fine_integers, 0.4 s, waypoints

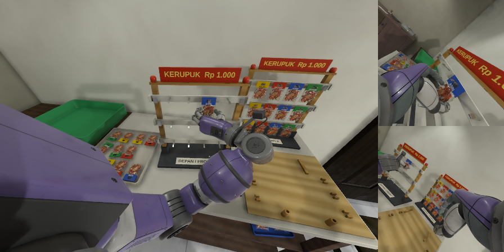R 615 -242 1043, 23 36 -91, 48 77 42, 30, tips 15 24 124, 21 69 125, 3 69 125, -12 70 121. L 521 280 1019, 74 66 -12, 66 -75 0, 46, tips 15 -16 124, 24 -78 125, 6 -78 125, -10 -41 60. Base. Head 42 38. Camera 165 58 1274, 59 53 -62, 67 -74 0
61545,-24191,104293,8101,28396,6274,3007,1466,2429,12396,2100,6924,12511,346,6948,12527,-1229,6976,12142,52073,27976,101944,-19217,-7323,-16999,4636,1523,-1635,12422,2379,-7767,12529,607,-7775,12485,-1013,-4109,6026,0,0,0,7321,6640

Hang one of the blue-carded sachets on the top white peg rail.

61564,-24199,104283,8101,28396,6274,3006,1460,2352,12397,2100,6993,12556,348,6963,12533,-1281,6969,12197,52000,28064,101837,-19221,-7324,-16996,4889,1523,-1532,12423,2382,-7978,12533,607,-7882,12487,-1013,-4110,6018,-9,20,-1,7320,6640
